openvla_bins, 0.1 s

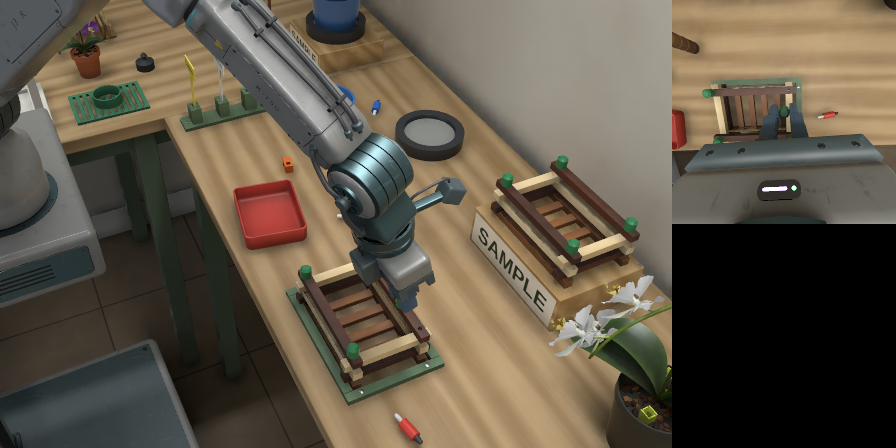R 84 90 917, 22 62 75, 47 61 -64, 15. Base. Camera 828, 1 -72 -69

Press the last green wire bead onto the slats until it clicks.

128 132 130 128 130 129 0 128 128 128
